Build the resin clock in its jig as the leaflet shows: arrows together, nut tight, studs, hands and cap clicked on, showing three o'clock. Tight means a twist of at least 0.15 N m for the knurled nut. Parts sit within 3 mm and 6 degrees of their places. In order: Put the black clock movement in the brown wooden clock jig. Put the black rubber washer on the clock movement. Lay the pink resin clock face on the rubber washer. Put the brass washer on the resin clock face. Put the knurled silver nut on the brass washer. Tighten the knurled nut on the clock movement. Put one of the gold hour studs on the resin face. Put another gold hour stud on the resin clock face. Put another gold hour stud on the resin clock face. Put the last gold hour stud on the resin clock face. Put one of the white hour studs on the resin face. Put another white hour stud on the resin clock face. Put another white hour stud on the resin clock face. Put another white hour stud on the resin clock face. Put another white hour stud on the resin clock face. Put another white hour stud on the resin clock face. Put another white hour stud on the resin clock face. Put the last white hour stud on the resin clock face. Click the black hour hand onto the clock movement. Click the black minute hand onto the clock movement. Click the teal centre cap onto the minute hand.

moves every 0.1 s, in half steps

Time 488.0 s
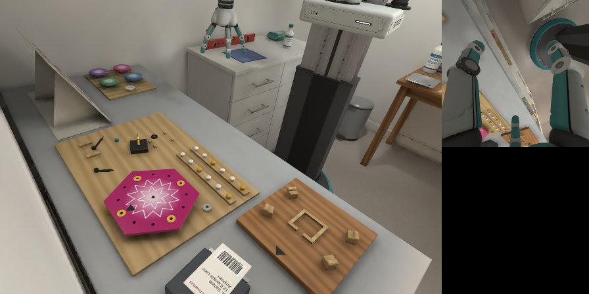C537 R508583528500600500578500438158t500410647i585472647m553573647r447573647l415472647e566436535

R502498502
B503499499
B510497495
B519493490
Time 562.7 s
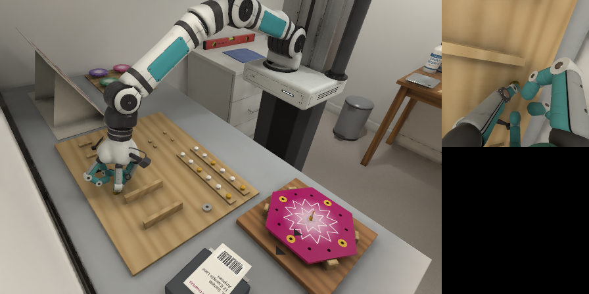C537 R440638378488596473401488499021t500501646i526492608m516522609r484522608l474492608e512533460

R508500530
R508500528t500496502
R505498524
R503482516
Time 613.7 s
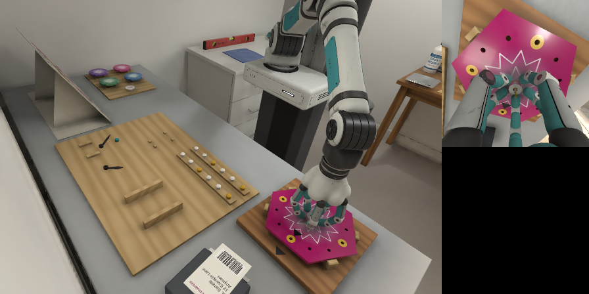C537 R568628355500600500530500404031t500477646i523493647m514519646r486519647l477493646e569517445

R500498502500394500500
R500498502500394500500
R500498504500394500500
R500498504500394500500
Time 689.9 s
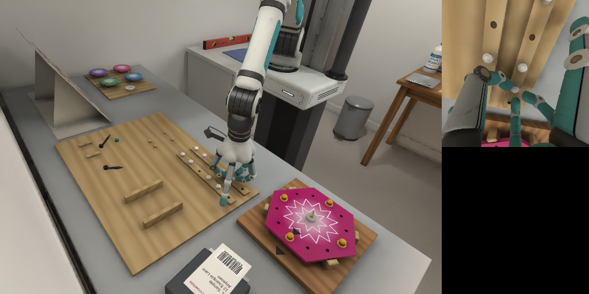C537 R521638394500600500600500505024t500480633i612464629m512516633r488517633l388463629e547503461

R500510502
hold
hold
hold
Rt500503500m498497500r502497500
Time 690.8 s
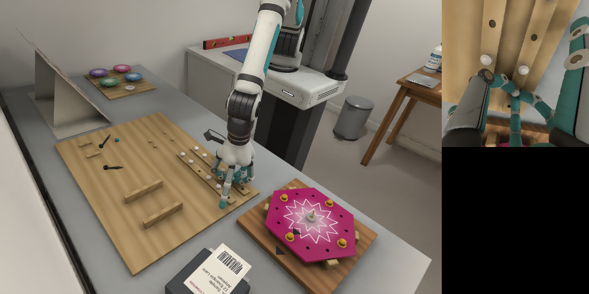C537 R521639394500600500600500506012t500486633i612464629m508511633r492512633l388463629e547503460

Rt500503500m497496500r503495500
Rt500502497i500500501m498498497r502497497
Rt500507493i498501502m496494493r505494493l503501502
Rt500512489i494502505m493491490r507491489l506502505
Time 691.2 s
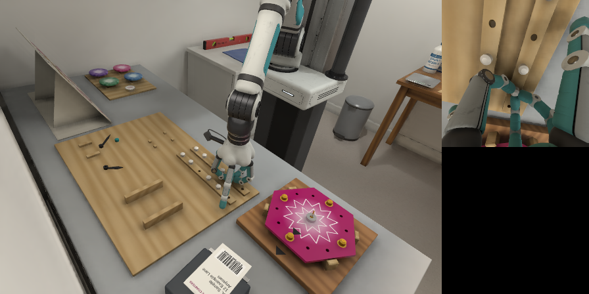C537 R521639394500600500600500506010t500487632i611464630m508510632r493510632l390464631e547503460

Rt500513490i494502505r507491490l506502505
Ri494502505r507491491l506502505
Ri494502505l506502505
Ri494502504l506502504
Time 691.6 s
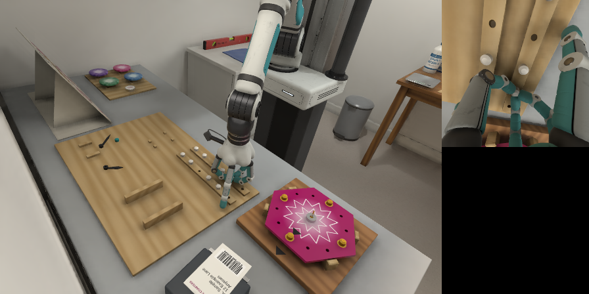C537 R521639394500600500600500506009t500487632i604466637m508510632r493510632l397466637e547503460

Ri494502504l506502504
Ri494502504l506502504
R500492502i493502504l506502504
R500480502i493502504l507502504
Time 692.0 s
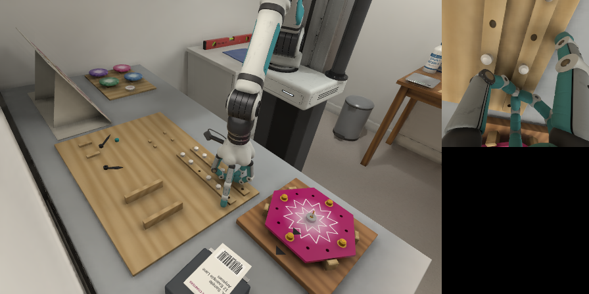C537 R521638393500600500600500506009t500487632i596469641m508510632r493510632l404468642e547503461

R506466496500496500500i493502504l505502503
R515454481500490500500
R530456460500482500500i496501502l503501501
R544466437500472500500
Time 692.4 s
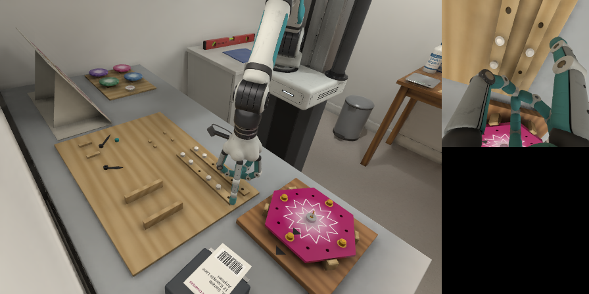C537 R525630387500600500599500515009t500487632i590471645m508510632r493510632l409470644e549501462

R556474423502464500500
R559476418500462500500l501501501
R559474418500462500500
R559474418500464498500
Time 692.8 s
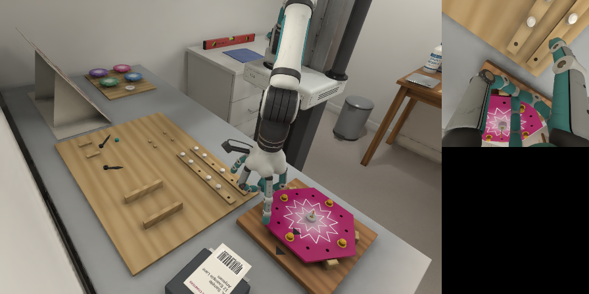C537 R537625369500600501591500542009t500487632i590471645m508510632r493510632l410471645e555507455

R559476416498464498500
R559476416498462500500
R559474418498462500500
R559474418500462500500
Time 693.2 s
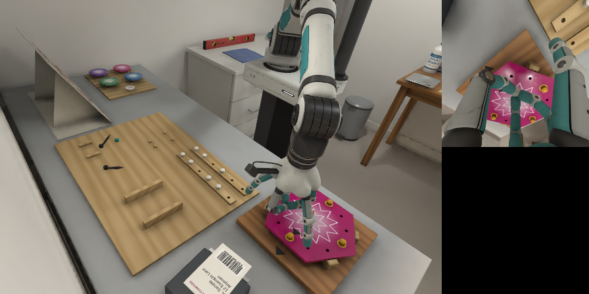C537 R550620351500600500576500566009t500487632i590471645m508510632r493510632l411471645e560516446

R558480421500464500500
R552490427498466498500
R541510442498474498500
R528536462498482500500
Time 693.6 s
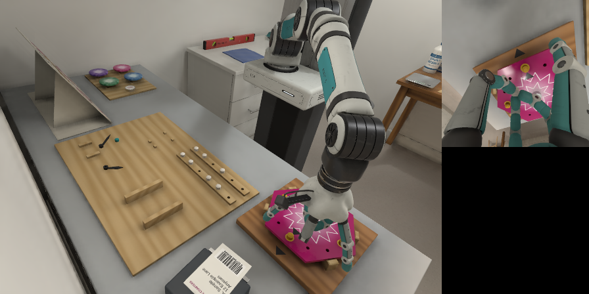C537 R560620336500600501559499581009t500487632i590471645m508510632r493510632l411471645e565533436

R515548481498490500500
R506540494m492491492r506490491
R502522502
R500508504
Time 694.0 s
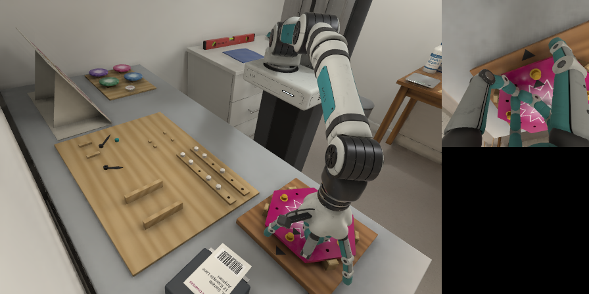C537 R561628334500600500557500582009t500487632i590471645m508510632r493510632l411471645e566541434

hold
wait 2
R500502504
R500508506
R500510506
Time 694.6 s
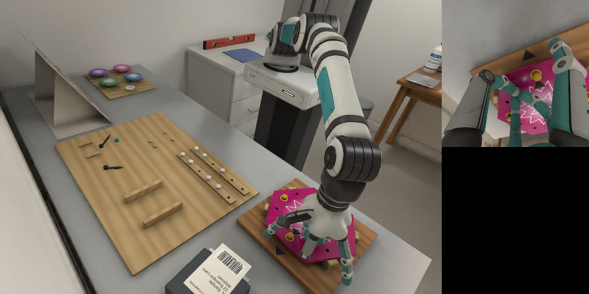C537 R561629334500600500557500582009t500487632i590471645m508510632r493510632l411471645e566541434

R500508504
hold
hold
hold
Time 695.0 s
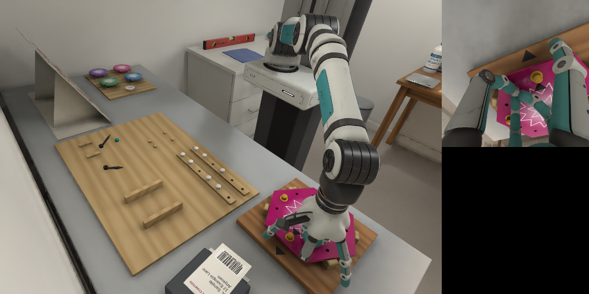C537 R561631334500600500557500582009t500487632i590471645m508510632r493510632l411471645e566541433

R500502504t500514489m492490491r507488490
R502508504t500514488m491490490
R502512506r507488489
R502516506m491489490
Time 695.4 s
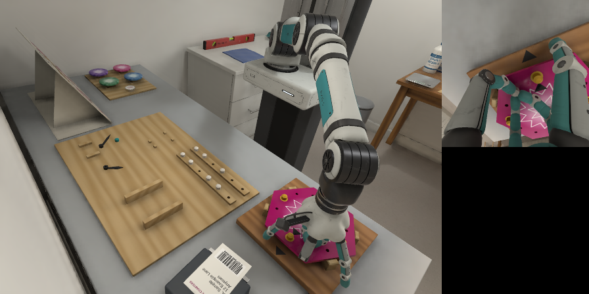C537 R561631334500600499557501582009t500487632i590471645m508510632r493510632l411471645e566541433

R502518506
R502516506
R502508506
R500500504
R500494504
